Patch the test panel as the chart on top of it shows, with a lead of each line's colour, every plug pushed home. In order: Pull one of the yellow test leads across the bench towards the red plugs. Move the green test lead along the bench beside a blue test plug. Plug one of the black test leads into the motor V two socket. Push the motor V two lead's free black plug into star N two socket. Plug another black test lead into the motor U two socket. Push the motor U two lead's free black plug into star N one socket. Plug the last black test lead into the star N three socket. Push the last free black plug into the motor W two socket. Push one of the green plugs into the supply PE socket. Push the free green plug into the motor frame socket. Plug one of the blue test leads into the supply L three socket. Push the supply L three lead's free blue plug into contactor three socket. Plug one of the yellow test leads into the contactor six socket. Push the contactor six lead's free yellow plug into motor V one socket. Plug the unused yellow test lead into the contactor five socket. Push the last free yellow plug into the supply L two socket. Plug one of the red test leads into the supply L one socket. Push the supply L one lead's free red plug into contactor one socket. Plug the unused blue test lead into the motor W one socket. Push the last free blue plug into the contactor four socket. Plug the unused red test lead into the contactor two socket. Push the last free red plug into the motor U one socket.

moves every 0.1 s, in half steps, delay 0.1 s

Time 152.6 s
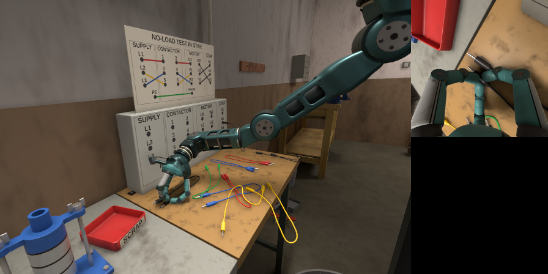C516 R465595387471585456545553572009t500491634i512507637m487507637e548537401

R503484496
R502474498t500501500i492495494
R505460507498502500500
R510450517498506502500t500501500
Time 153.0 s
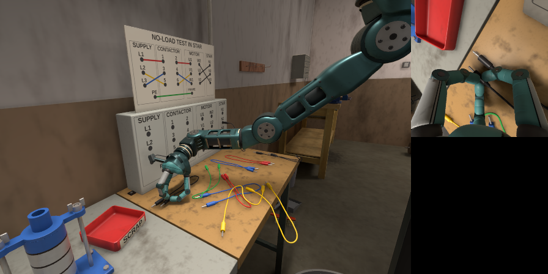C516 R466593387472585455545553572007t500492633i512507637m488507637e550539401

R523444537498520502500
R538442558498532502500
R552444578498542502500
R558446589497546504500
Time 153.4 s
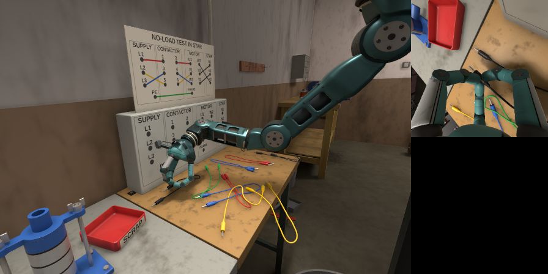C516 R470582394465584458554554565007t500493633i512507637m488507637e559547401

R562454595497548504500
R561458597497546504500m508495494
R563464600497546504500
R563468601497548504500
